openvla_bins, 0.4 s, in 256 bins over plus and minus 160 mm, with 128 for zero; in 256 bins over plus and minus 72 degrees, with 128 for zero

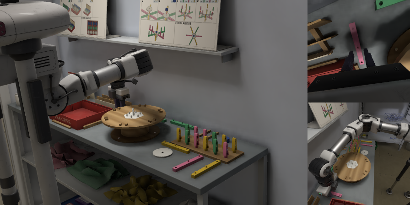R -155 43 1875, 8 95 31, 61 20 -76, 30. Base. Camera 642, -7 -95 -31

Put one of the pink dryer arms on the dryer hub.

128 140 132 128 128 128 70 128 128 128
